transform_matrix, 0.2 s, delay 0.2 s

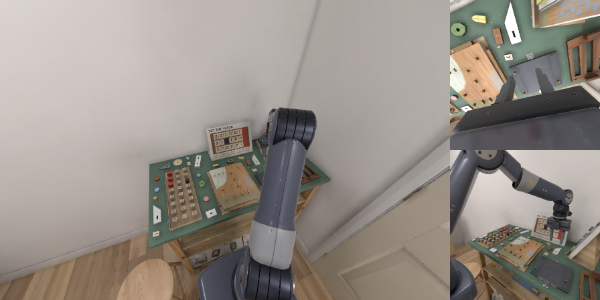R 509 -313 147, -1 0 -100, -5 -100 0, 46. Base. Camera 20 123 702, 71 -26 -65, -35 -94 0
matrix: 0.998 -0.054 -0.009 0.509 -0.054 -0.999 0.000 -0.313 -0.009 0.001 -1.000 0.147; gripper: 0.046
base: 0.000 0.000 0.000

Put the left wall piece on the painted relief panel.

matrix: 0.997 -0.071 0.000 0.576 -0.071 -0.997 -0.004 -0.310 0.000 0.004 -1.000 0.084
